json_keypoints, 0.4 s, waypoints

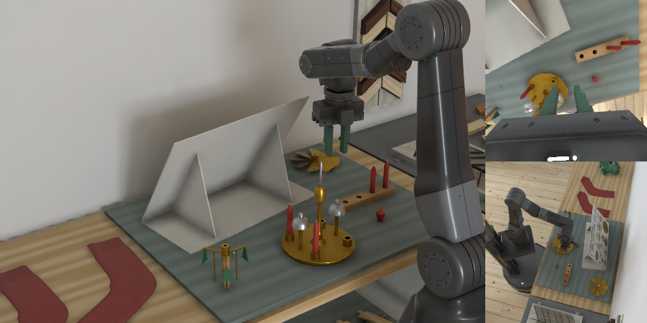R 415 -297 1024, 0 1 -100, -67 -74 -1, 29. Camera -128 1289 1806, 40 -80 -44, -90 -44 -1
{"arm": {"points": [415.1, -297.9, 1143.9, 431.6, -278.9, 1024.1, 399.1, -314.9, 1023.8]}}

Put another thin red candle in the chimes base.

{"arm": {"points": [369.5, -425.5, 1110.0, 391.9, -414.6, 990.2, 348.3, -436.0, 989.9]}}
